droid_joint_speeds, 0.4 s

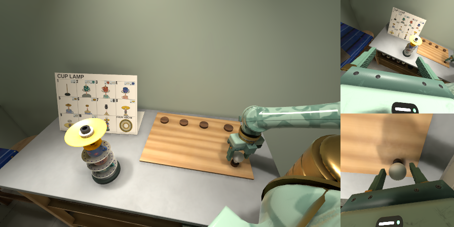R joints 95 107 -121 121 92 -72 -111, 241 -495 65, 0 0 -100, -52 -86 -1, 65. L joints 20 80 32 139 -104 85 -5, 385 278 469, 70 -48 -53, -56 -83 1, 110. Torso joints 331. Base. Head -39 40. Camera 134 -54 597, 59 -48 -64, -63 -78 0

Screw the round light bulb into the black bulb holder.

[0.00, 0.00, 0.00, 0.00, 0.00, 0.00, 0.00, 0.78, 0.00, 0.00, 0.00, 0.00, 0.00, 0.00, 0.00, 0.00, 0.000, 0.000, 0.000, 0.000, 0.00, 0.00]
